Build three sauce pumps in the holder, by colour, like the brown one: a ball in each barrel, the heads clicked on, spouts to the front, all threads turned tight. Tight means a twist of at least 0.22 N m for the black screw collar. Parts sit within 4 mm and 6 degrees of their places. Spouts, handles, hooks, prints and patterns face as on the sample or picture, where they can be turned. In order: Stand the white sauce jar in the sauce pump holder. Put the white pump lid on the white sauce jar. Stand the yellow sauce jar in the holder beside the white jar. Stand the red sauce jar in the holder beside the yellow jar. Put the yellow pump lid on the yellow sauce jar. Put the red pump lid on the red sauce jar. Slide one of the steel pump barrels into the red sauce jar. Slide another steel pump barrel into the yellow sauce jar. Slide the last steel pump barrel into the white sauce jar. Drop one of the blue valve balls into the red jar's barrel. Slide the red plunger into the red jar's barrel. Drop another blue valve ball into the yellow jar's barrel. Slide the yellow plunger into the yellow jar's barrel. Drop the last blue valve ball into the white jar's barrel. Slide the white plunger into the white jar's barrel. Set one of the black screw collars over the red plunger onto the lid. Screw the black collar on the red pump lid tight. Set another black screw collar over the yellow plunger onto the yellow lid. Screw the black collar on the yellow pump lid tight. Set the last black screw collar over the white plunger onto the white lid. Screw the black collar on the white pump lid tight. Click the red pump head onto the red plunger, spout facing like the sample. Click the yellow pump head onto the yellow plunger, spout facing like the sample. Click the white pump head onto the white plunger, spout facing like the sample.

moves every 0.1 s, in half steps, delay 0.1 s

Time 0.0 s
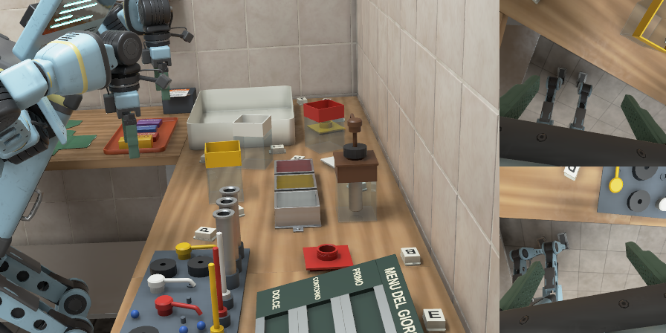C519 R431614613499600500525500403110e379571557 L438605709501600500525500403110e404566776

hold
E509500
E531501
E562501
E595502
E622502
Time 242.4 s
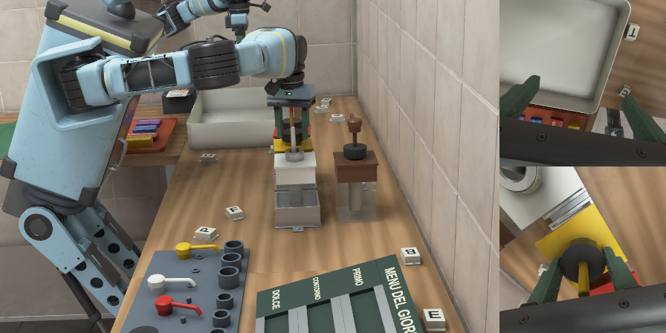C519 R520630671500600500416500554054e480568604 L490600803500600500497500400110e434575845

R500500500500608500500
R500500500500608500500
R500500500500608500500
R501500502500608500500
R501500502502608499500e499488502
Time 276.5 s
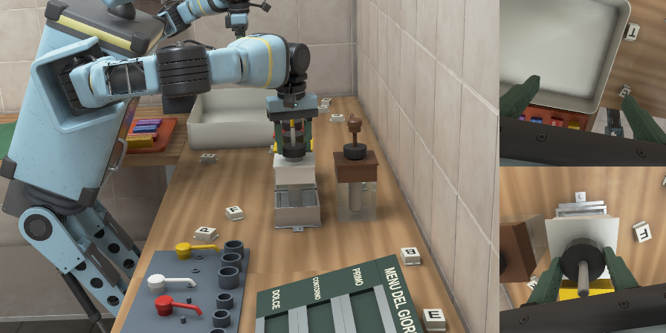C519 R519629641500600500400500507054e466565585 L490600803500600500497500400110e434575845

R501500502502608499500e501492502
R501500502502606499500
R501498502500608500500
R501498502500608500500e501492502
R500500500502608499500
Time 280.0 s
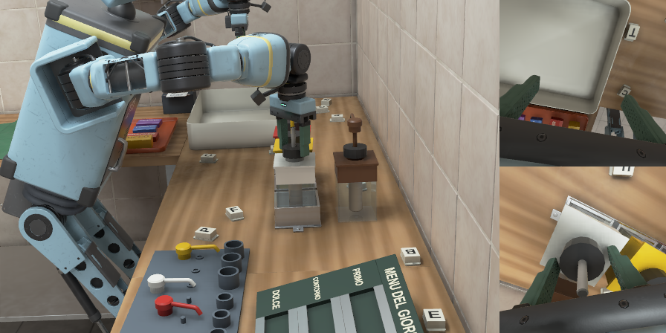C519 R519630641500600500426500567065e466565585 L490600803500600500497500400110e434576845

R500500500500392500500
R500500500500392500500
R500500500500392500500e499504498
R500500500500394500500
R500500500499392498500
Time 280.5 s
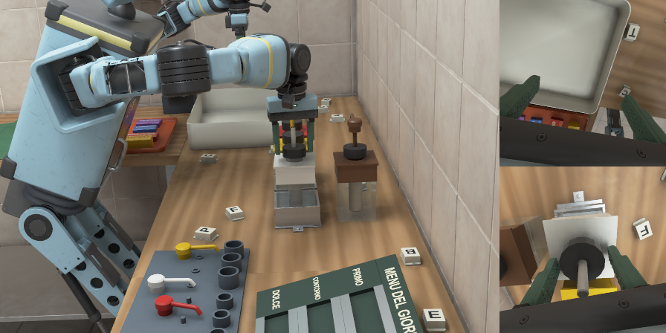C519 R519630641500600500404500471065e467567585 L490600803500600500497500400110e434576845

R500500500499392498500
R500500500500392500500e500500500
R500500500498392501500
R500500500498400501500
R500502500500438500500
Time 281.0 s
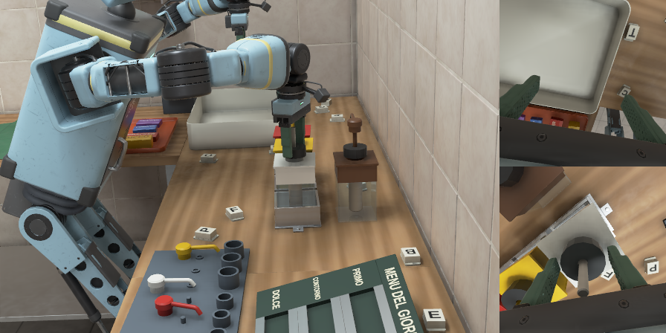C519 R519630641500600500473500404065e467568585 L490600803500600500497500400110e434575845

R500500500500478500500
R500500500
R500500500500500500485
hold
hold
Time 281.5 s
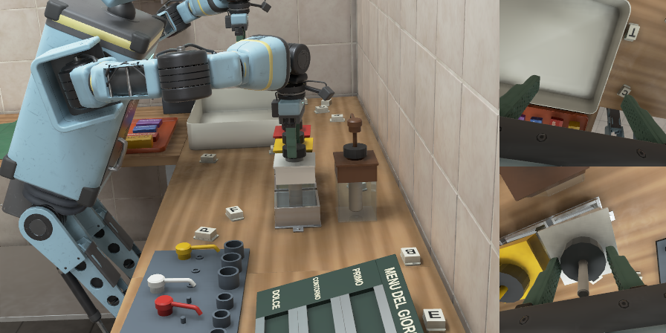C519 R519630641500600500483500401054e467569584 L490600803500600500497500400110e434575845

hold
R500500500500508500500
R500500500500546500494
R500500500500586500500e501494502
R500500500500604500500
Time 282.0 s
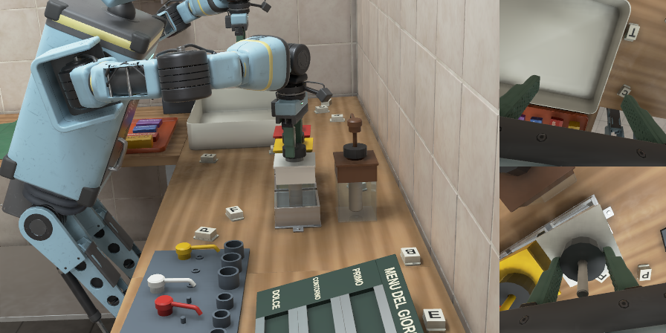C519 R519630641500600500451500413054e467568584 L490600803500600500497500400110e434575845

R500500500500606500500e501488504
R500500500500608500500
R500500500500608500500
R500500500500608500500
R500500500502608499500e498488501
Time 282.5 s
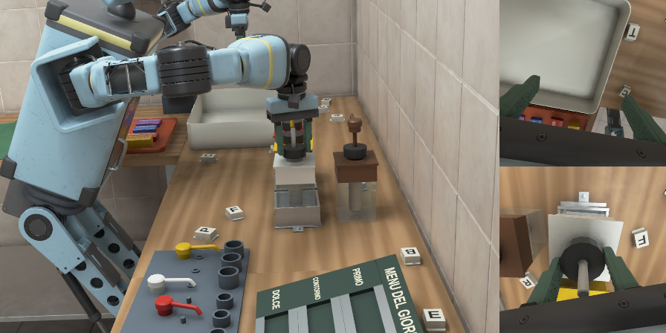C519 R519630641500600500400500497054e467567585 L490600803500600500497500400110e434576845

R500500500502608499500
R500500500500608500500
R498500501500606500500
R498500501500606500500
R498500501500608500500e501490502
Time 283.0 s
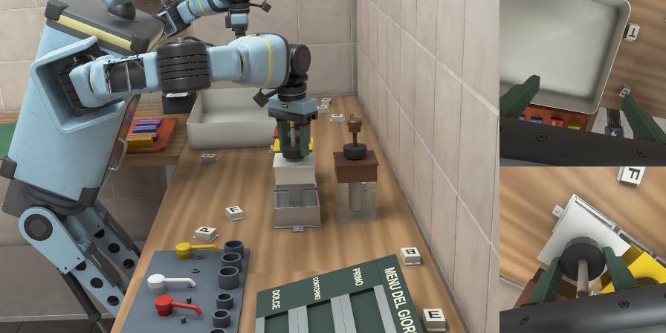C519 R519630641500600500445500584054e466565585 L490600803500600500497500400110e434575845

R498500501501608502500
R499500502501610502500e501488504
R500500500500608500500
R500500500502606499500
R500500500500608500500e499488502 Le501500502
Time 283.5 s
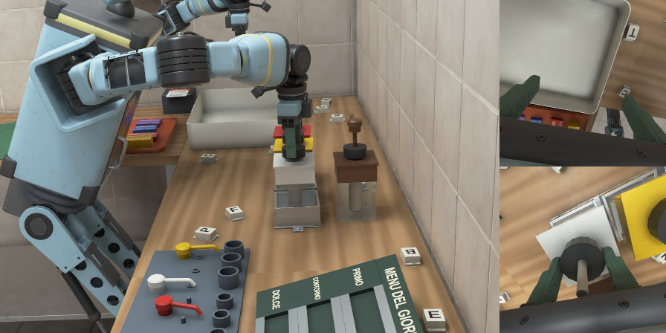C519 R519630641500600500543500590054e466562586 L490600803500600500497500400110e434575845

R500500500500608500500 Le503508497
R501498502502608499500
R501498502500608500500e500484506
R501498502500606500500
R501498502502608499500
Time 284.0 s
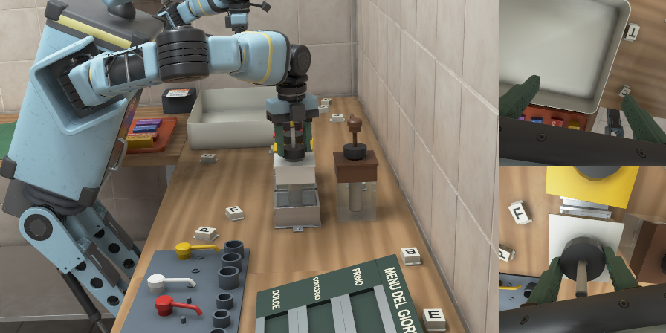C519 R519630641500600500599500511054e466559587 L490600803500600500497500400110e434575845

R500500500502602499511
R500498500500562500500
R500498500500522500500
hold
hold
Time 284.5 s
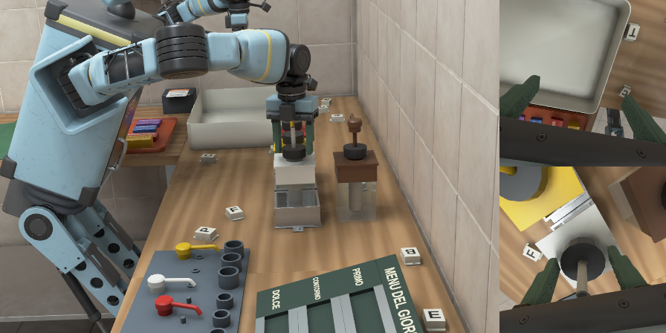C519 R519630641500600500593500462065e466558587 L490600803500600500497500400110e434576845

hold
R500502500500454500500
R500502500500410500500e499504498
R500500500500394500500
R500498500499394498500
R500500500499392498500
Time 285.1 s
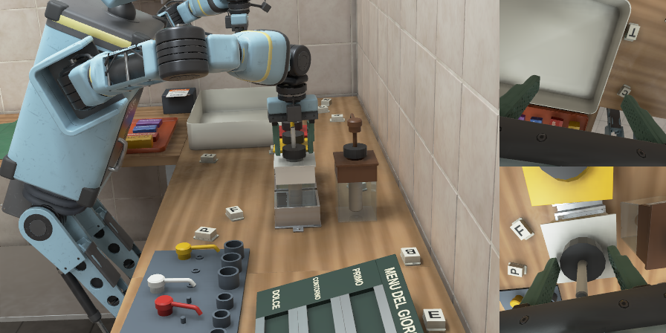C519 R519630641500600500597500525065e466560587 L490600803500600500497500400110e434576845

R499502498498392501500
R500500500498392501500e502504501
R500500500500392500500
R500500500500390500500
R500502500500392500500
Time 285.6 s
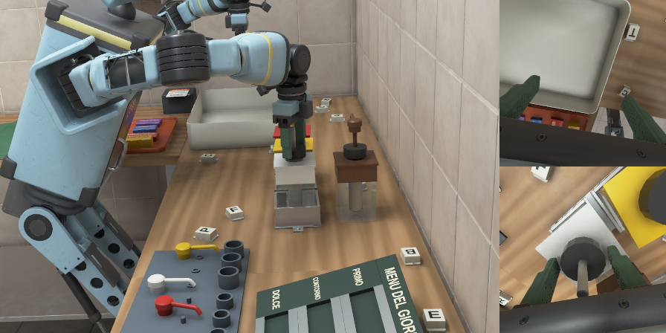C519 R519630641500600500528500596065e466563586 L490600803500600500497500400110e434576845

R500500500500392500500e499506498
R500500500500394500500
R500500500500394500500
R499500498500392500500e499504498
R500500500500392500500
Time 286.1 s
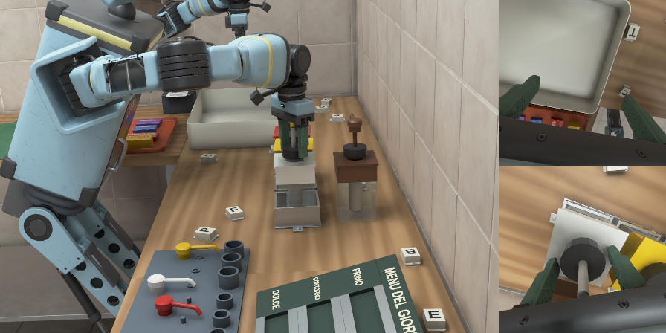C519 R519630641500600500433500574065e466565585 L490600803500600500497500400110e434576845

R500500500500392500500
R500502500500392500500
R500500500500394500500e499504498
R500500500500392500500
R501498502500390500500
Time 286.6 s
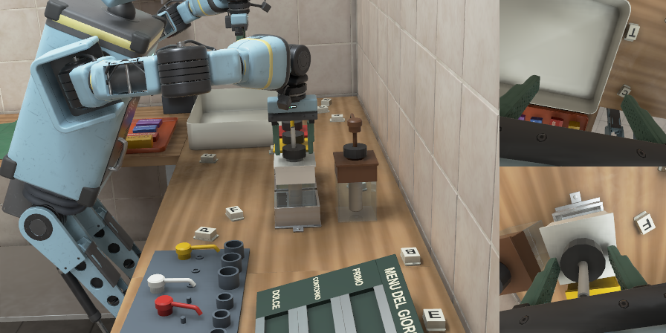C519 R519630641500600500402500481065e467567585 L490600803500600500497500400110e434576845

R500500500500392500500e499506498
R500502500500392500500
R500500500500392500500
R500502500500392500500e499506498
R500500500500392500500
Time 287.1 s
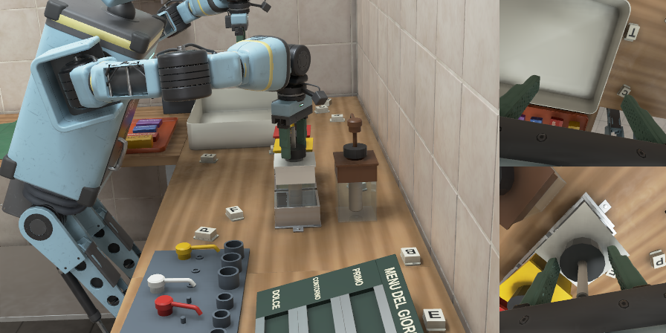C519 R519630641500600500466500406065e467569584 L490600803500600500497500400110e434576845

R500500500500400500500
R500500500500438500500
R500500500500480500500
hold
R500500500500500500484
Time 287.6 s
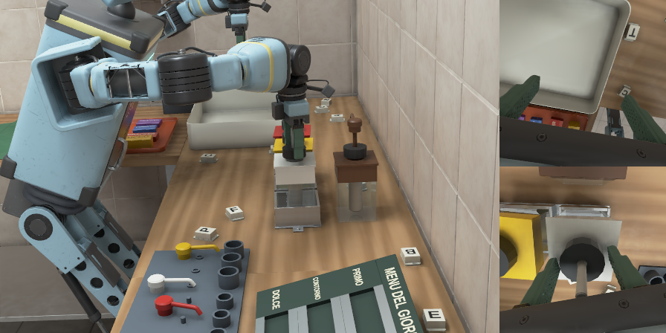C519 R519630641500600500523500403065e467570584 L490600803500600500497500400110e434576845

hold
hold
hold
R500500500500508500500
R500500500500544500493e501492502
